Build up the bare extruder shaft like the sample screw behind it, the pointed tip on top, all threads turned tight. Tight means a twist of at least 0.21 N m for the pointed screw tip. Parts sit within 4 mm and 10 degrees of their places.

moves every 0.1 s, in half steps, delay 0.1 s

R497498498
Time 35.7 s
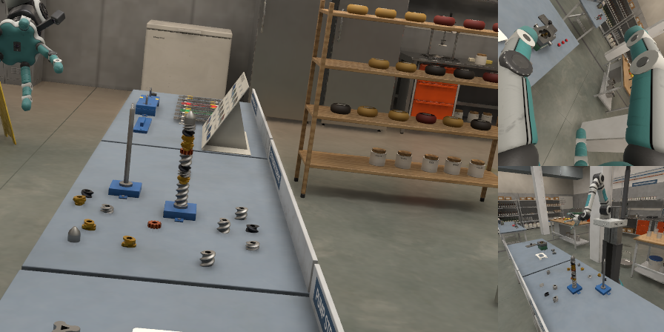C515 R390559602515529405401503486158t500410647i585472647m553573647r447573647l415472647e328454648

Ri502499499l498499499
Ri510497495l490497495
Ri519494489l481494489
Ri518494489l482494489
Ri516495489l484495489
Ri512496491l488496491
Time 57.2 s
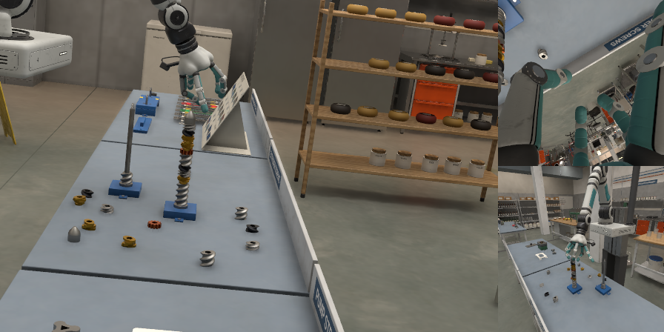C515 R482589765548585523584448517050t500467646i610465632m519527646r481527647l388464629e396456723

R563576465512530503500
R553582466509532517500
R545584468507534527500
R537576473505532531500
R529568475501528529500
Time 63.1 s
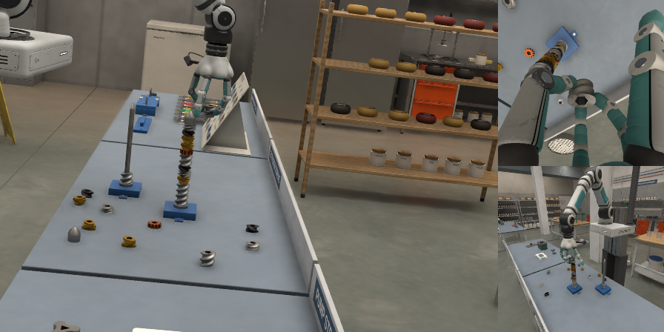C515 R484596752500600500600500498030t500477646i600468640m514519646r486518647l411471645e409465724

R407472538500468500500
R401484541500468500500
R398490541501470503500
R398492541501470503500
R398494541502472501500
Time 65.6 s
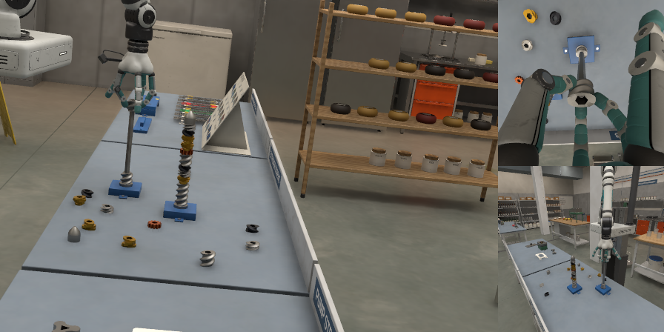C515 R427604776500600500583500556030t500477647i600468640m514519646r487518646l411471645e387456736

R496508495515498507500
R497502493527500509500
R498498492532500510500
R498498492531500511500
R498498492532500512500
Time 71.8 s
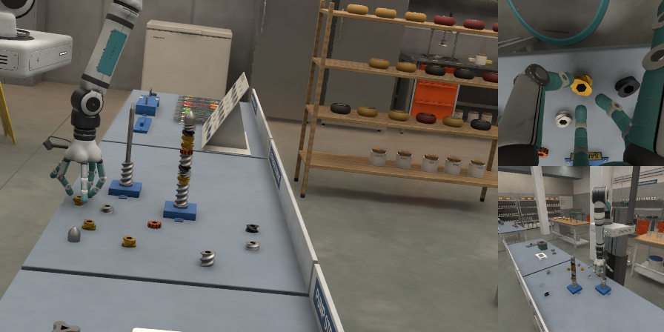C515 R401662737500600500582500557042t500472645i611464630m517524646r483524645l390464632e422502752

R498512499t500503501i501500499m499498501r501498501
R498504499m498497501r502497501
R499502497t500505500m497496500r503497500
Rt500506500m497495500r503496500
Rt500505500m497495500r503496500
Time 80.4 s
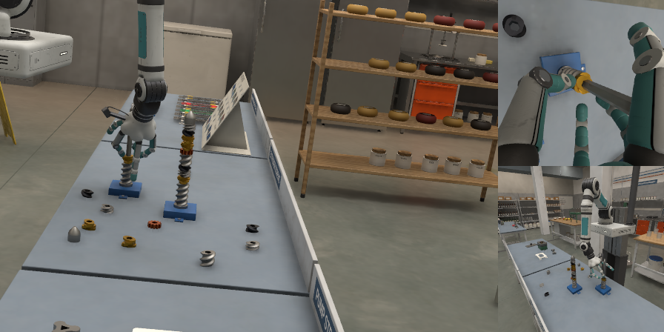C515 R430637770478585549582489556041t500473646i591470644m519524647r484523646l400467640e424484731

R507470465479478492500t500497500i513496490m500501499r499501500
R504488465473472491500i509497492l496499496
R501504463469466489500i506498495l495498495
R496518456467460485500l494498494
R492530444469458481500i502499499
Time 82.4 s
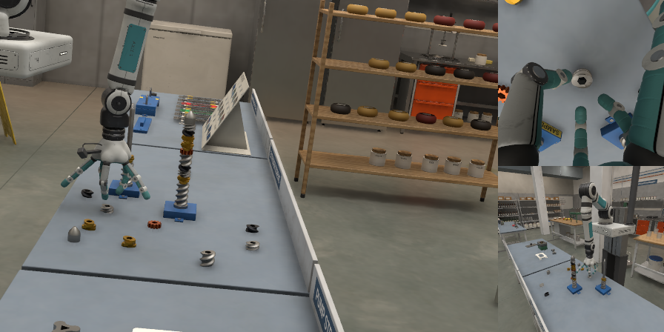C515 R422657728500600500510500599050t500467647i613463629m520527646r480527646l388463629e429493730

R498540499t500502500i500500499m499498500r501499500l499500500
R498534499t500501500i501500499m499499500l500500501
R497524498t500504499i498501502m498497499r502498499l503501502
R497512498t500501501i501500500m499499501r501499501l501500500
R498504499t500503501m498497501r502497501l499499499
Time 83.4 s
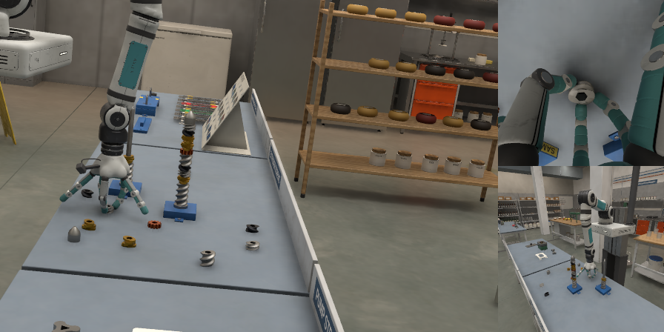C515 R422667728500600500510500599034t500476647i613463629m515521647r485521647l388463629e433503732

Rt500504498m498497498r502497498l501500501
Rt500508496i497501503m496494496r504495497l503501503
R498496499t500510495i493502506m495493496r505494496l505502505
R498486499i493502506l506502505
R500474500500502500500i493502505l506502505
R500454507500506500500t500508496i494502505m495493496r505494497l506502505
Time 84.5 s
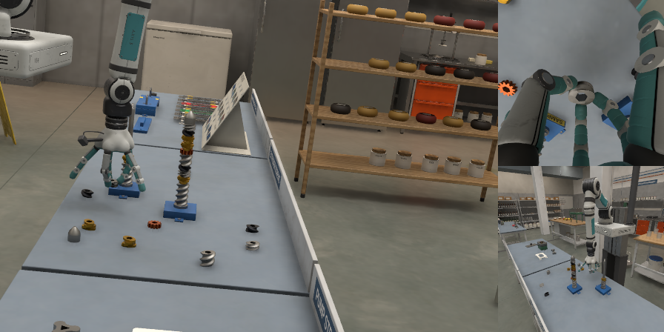C515 R423648734500600500525500597031t500478646i598468640m514519647r486519646l401468640e422483733

R504402544500532500500i494502503l507502504
R505404543500532500500i494502503l506502503
R505404543500532500500
R504402544500534500500
R503402549500534500500
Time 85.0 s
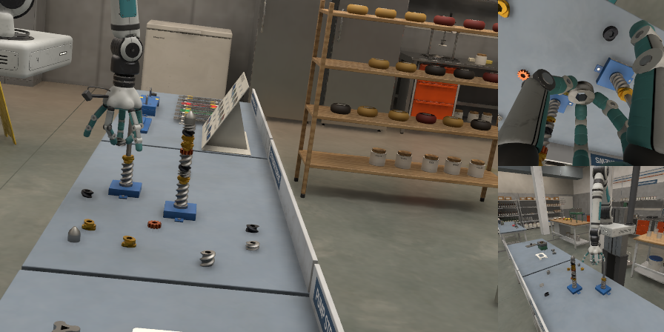C515 R424624745500600500550500587031t500478646i591470644m514519647r486519646l410471645e399461731

R503406553502534501500
R505414561502532501500
R509424571500530500500
R510442573500528500500
R507458570502524501500
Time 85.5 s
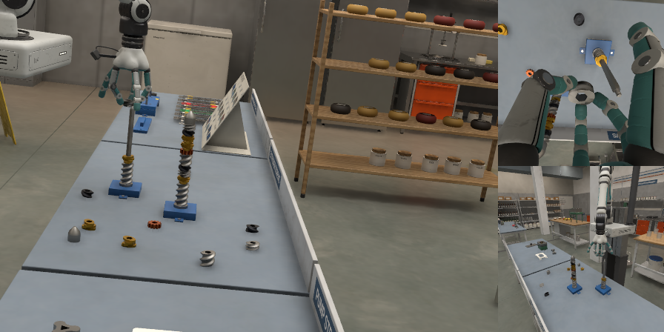C515 R425599760500600500574500567031t500478646i589471645m514519647r486519646l411471645e381450725

R505472554502518501500
R504484535500512500500
R501492517
hold
hold
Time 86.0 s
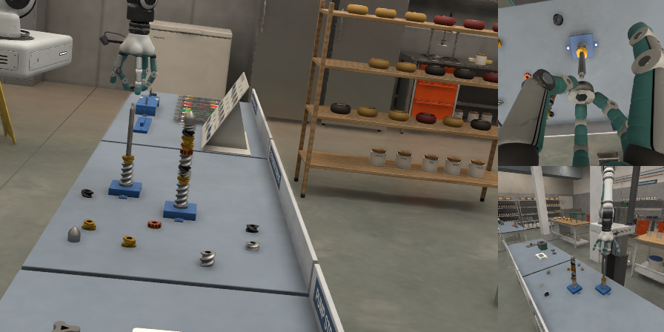C515 R427590776500600499585500553031t500478646i589471645m514519647r486519646l411471645e380451728

R499510497
R498526499
R497540498
R497546498
R498542496
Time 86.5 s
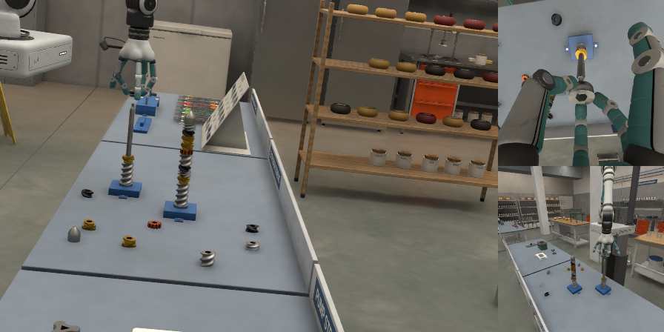C515 R427595776500600499585500553031t500478646i589471645m514519647r486519646l411471645e383452731

R499536497
R498532496
R498530499
R498522499
R497516498504500500500
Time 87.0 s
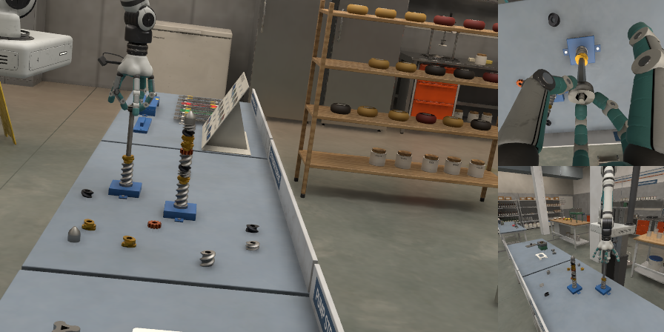C515 R427606776500600499585500553031t500478646i589471645m514519647r486519646l411471645e388457737

R498508496516500505500
R500502493524500510500
R500498493531500511500
R500498493531500511500
R500500493531500511500
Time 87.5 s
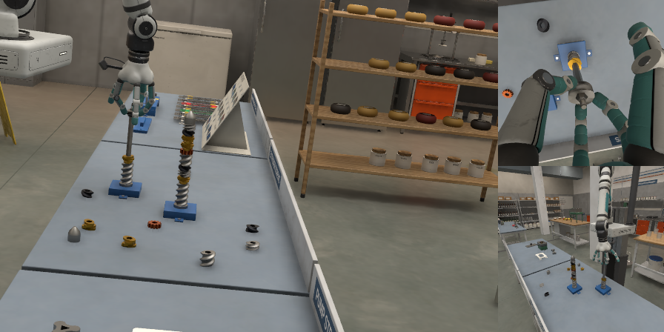C515 R427609775494599515585497552031t500478646i589471645m514519647r486520646l411471645e392458734

R499500495533498511500
R500500493535498512500m493494496r506494497
R500500493537500513500
R500506496533500511500
R499520497519500507500t500507497r506495497
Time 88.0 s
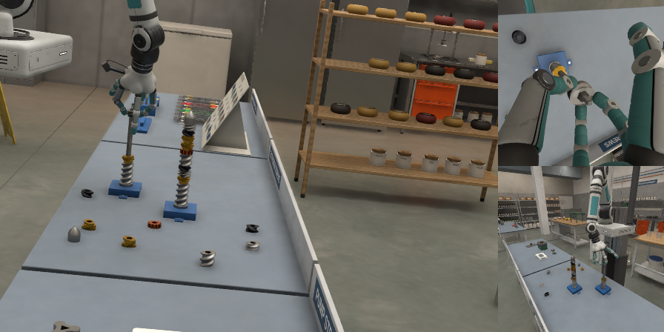C515 R427609775483588544586491551031t500478646i589471645m515520647r486520646l411471645e401460727

R498538499t500505498m498500500
R497558501i501500500m498501500r505495497
R498574499501500498500t500506497l499500500
R498580499t500508497m498500500r506494497
R498578499t500508496i499500500r506493496
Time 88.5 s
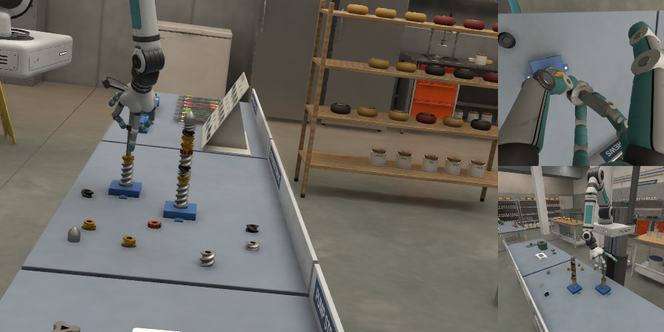C515 R427621775481584551586489550028t500478646i590471645m512516645r486520647l411471645e413471730

R498570499l501500500
R498558499t500508496r506492496
R497536501
R497518501
R498506499
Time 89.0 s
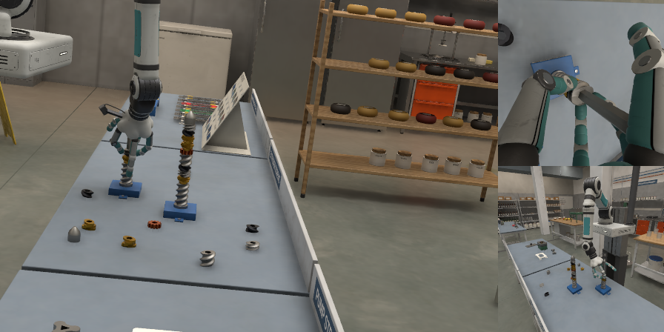C515 R427638775481584551586489550028t500479646i589471645m512517645r486520647l411471645e423485735

hold
hold
Rr504492496
Rt500503499m499500500r502497499
R498500499t500499500m500501500r500501500
R499498497
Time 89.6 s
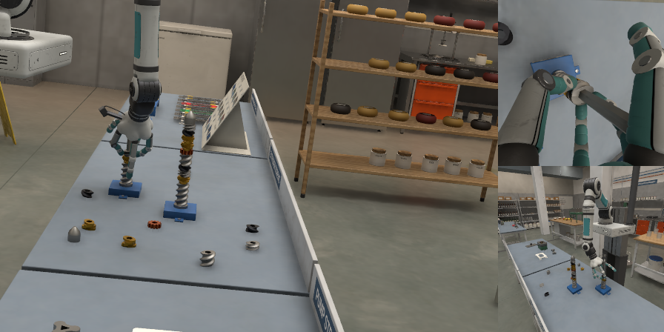C515 R427639775481584552586488550029t500478646i589471645m513516645r486520647l411471645e423486735

R500490493m500501500
R501480487r499501500
R504464477499500497500t500499500m501502500
R505450468499500495500t500494500i504499498m504505500r496504500l496499498
R504442458495496492500t500491500i513496493m507509501r495506500l486496492
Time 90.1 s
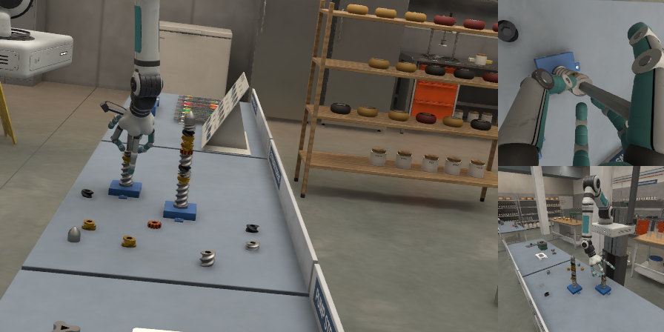C515 R429633771482584551586488550032t500476646i589471645m514518645r485521647l411471645e422482732

R503442453489490491500i513496492m505508501r496505500l484495491
R494452452480482490500t500496500i513496492m503505501l485495490
R486468454473474491500t500498500i512496491l489496491
R474488458469464489500i510497492l493497494
R463504461469458486500l495498496
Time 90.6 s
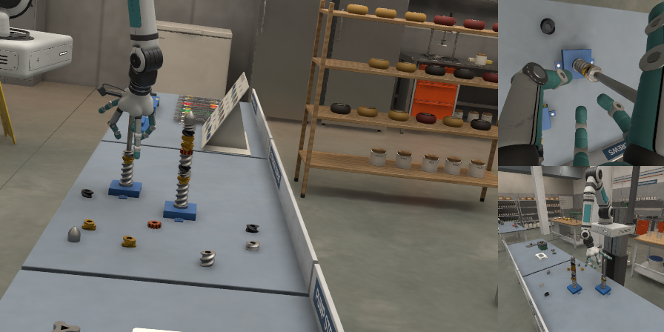C515 R428622760484591537578489562049t500468646i606466635m519526646r481527647l393465634e411467725

R451516466471454487500i504499497
R444526469473454486500l499500499
R443536475475456487500
R446540481478460489500
R455546494485466491500l498499498
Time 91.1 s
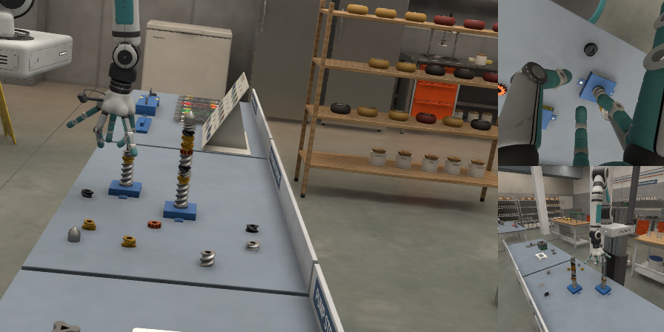C515 R416628750487599506545500589049t500467646i613464629m519526646r481527647l389464631e405466734

R460550501491474492500
R466552510496482491500
R474550512501490491500l499500499
R479548515501494494500
R481550519505496496500
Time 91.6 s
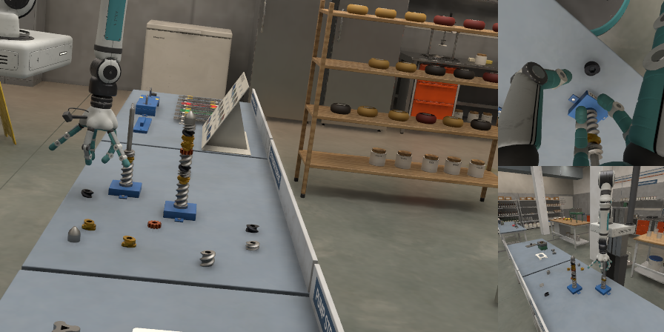C515 R407641751496600496525505597049t500467646i613464629m519526646r481527647l387463629e406477750

R482552517506496494500
R485554514506496494500
R490542508
R495524504503500499500
hold
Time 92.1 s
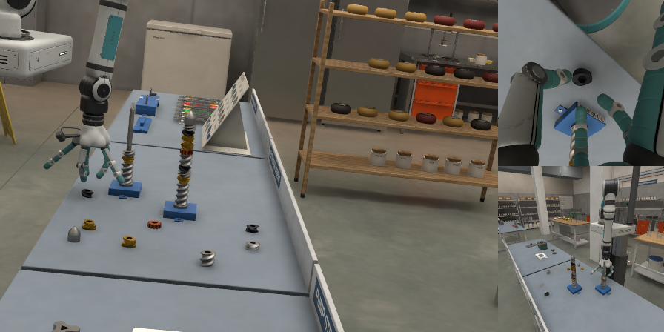C515 R403656756500600499522501598050t500467646i613464629m519526646r481527647l389464631e408491761

R499502497
hold
R498498499
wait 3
R498498499
hold
hold
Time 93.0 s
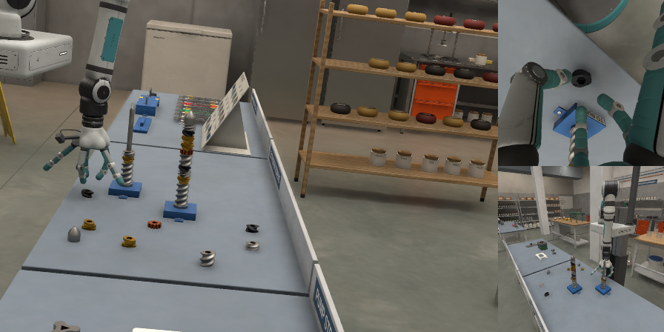C515 R403656756500600500522500598050t500467646i613464629m519526646r481527647l389464631e408492761

R498500499
R500508500500502500500t500501500r500499500
R500520500500504500500t500504499i498500501m498497499r502496499l500500499
R498534499500504500500t500500501i500499500m500501500r500499500l498500498
R498542496500504500500t500503499i499500501m498498499r502497499l499500499
R499534497t500500501i501500499m500500501r500500501l497499497
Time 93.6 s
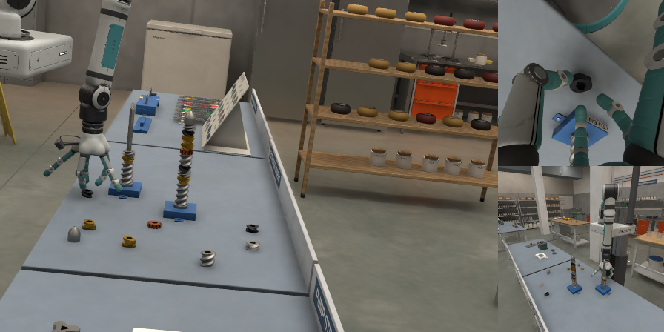C515 R403662756500600500524501597046t500469646i612463629m518526646r482525646l390465632e409497763

R498522499t500503500m498497501r502498500
R498512499t500504501r503497501
Rt500505500m497496500r503496500
R500500500t500505500m497495500r503496500
R500500500t500506500m497496500r503495500
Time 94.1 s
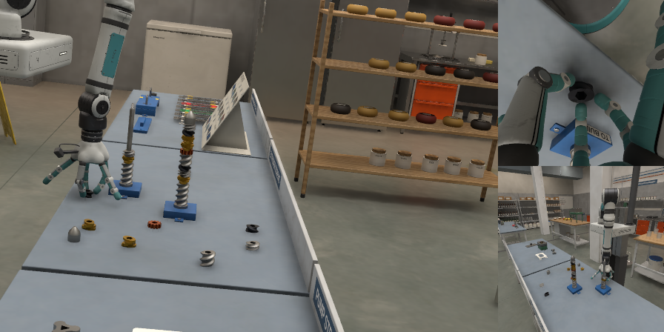C515 R403667756500600500525501597038t500473647i612463629m516523647r484522647l391465632e411503765

Rt500505500m497496500r503496500
Rt500501499m499499499r501499499
Rt500504498i499500501m497496498r503497498
Rt500508496i495501504m496494496r504494496l501500500
Rt500510495i494502505m495493496r505493496l504501503
R499496497i494502505l505502504
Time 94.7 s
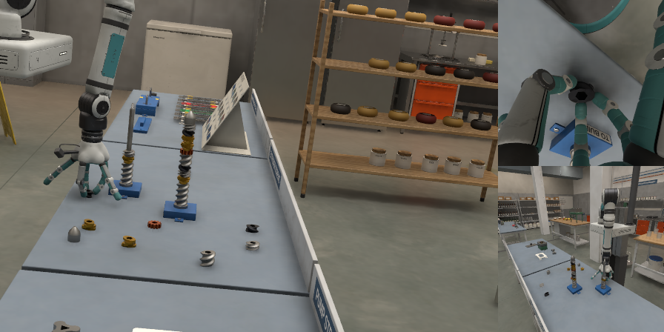C515 R403667756500600500525501597031t500477647i610464631m514519646r486519647l393465634e411503765

R499486497i494502505l504501503
R499474497501502498500t500508496i494502505l502501501
R504454498i494502504
R510434495500504500500i494502504l499500499
R520414493500506500500i494502504
